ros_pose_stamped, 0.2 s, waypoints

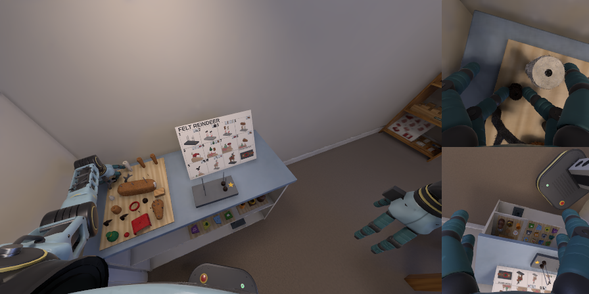R 303 -380 306, 0 1 -100, -71 71 1, 112, tips 19 -66 131, 19 66 131, -19 66 131, -19 -66 131. L 464 656 36, 28 28 -92, 71 -70 0, 101, tips 19 66 131, 19 -51 131, -19 -15 131, -19 17 131. Base. Camera 131 12 726, 67 10 -73, 14 -99 0
right_pose: {position: {x: 0.3027, y: -0.3797, z: 0.3056}, orientation: {x: -0.382, y: 0.924, z: 0.004, w: 0.001}}
right_gripper: {position: 0.1117}
right_thumb: {thumb_x: 0.0186, thumb_y: -0.0659, thumb_z: 0.1311}
right_index: {index_x: 0.0186, index_y: 0.0658, index_z: 0.1312}
right_middle: {middle_x: -0.0186, middle_y: 0.0658, middle_z: 0.1312}
right_ring: {ring_x: -0.0186, ring_y: -0.0657, ring_z: 0.1312}
left_pose: {position: {x: 0.4645, y: 0.6558, z: 0.0359}, orientation: {x: -0.903, y: -0.377, z: -0.190, w: 0.078}}
left_gripper: {position: 0.1009}
left_thumb: {thumb_x: 0.0186, thumb_y: 0.0658, thumb_z: 0.1314}
left_index: {index_x: 0.0186, index_y: -0.0513, index_z: 0.1312}
left_middle: {middle_x: -0.0186, middle_y: -0.0153, middle_z: 0.1308}
left_ring: {ring_x: -0.0186, ring_y: 0.0165, ring_z: 0.1313}
base: {forward: 0.0000, left: 0.0000, turn_left: 0.000}

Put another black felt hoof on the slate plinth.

right_pose: {position: {x: 0.3026, y: -0.3798, z: 0.3056}, orientation: {x: -0.382, y: 0.924, z: 0.004, w: 0.001}}
right_thumb: {thumb_x: 0.0186, thumb_y: -0.0658, thumb_z: 0.1312}
right_index: {index_x: 0.0186, index_y: 0.0657, index_z: 0.1312}
right_middle: {middle_x: -0.0186, middle_y: 0.0657, middle_z: 0.1312}
left_pose: {position: {x: 0.4644, y: 0.6560, z: 0.0651}, orientation: {x: -0.903, y: -0.377, z: -0.191, w: 0.078}}
left_gripper: {position: 0.1010}
left_index: {index_x: 0.0186, index_y: -0.0513, index_z: 0.1311}
left_middle: {middle_x: -0.0186, middle_y: -0.0113, middle_z: 0.1293}
left_ring: {ring_x: -0.0186, ring_y: 0.0131, ring_z: 0.1303}
